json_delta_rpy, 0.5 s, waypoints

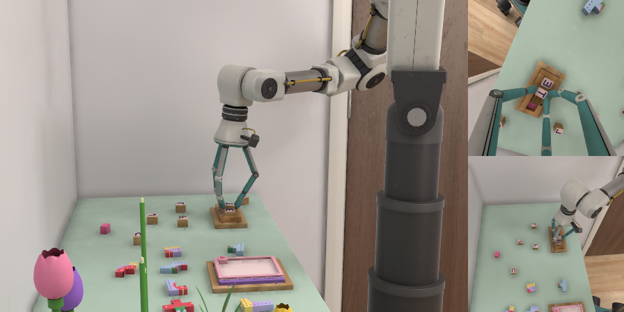R 411 -249 46, 11 0 -99, 94 32 11, 15, tips 0 -27 200, 5 5 200, -6 5 201. Base. Camera 71 1223 466, 21 -96 -20, -98 -21 0

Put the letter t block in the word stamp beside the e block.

{"arm": {"position": {"x": 1.2, "y": 4.7, "z": -7.0}, "rotation": {"roll": -1.1, "pitch": 4.5, "yaw": 0.0}, "grip": 0.01, "thumb": {"thumb_x": 0.0, "thumb_y": 19.0, "thumb_z": -5.3}, "index": {"index_x": -6.8, "index_y": -13.3, "index_z": -4.8}, "middle": {"middle_x": 6.6, "middle_y": -13.4, "middle_z": -4.7}}, "base": {"forward": 0.0, "left": 0.8, "turn_left": 0.0}}
